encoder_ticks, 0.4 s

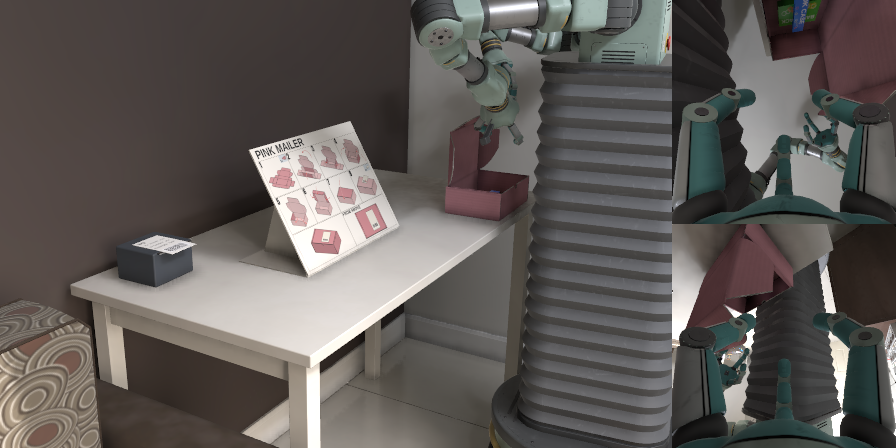R joints 45 57 -41 105 155 -135 -101, 360 -287 1041, -38 39 -84, -91 -33 26, 73, tips 0 -44 147, 39 22 147, -38 22 147. L joints 90 36 -137 137 -14 -23 17, 290 -6 1006, 1 -83 -56, 95 19 -26, 72, tips 0 44 146, 39 -22 146, -38 -22 147. Torso joints 493. Base. Camera -150 1988 1373, 40 -87 -30, -91 -42 0
2562,2700,1580,3246,3811,510,904,73,0,-44,147,39,22,147,-38,22,147,3071,2454,488,3608,1893,1786,2243,72,0,44,146,39,-22,146,-38,-22,147,493,0,0,2048

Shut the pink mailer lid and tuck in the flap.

2570,2687,1574,3238,3806,508,909,73,0,-44,147,39,23,147,-39,23,147,3112,2437,464,3604,1896,1829,2231,73,0,44,146,39,-22,146,-38,-22,147,493,0,0,2048
